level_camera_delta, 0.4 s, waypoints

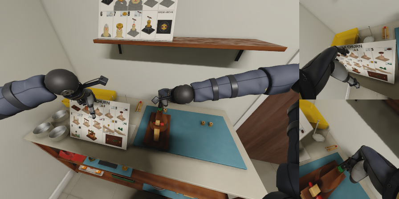R 66 378 433, -7 97 23, -30 -24 92, 0, tips 21 44 80, 17 47 124, 6 44 75, -10 40 66, -22 39 60. L -270 332 350, 0 100 0, 41 0 -91, 96, tips 15 13 123, 24 -106 124, 6 -106 125, -10 -40 66, -21 -39 59. Base. Camera 649, 0 63 78, 100 0 0

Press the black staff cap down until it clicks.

R502515500498500499500t500500500i500501500m500500500r500500500l500500500 L500501502500500500500t500500500i500501500m500500500r500500500l500500500 B500500500
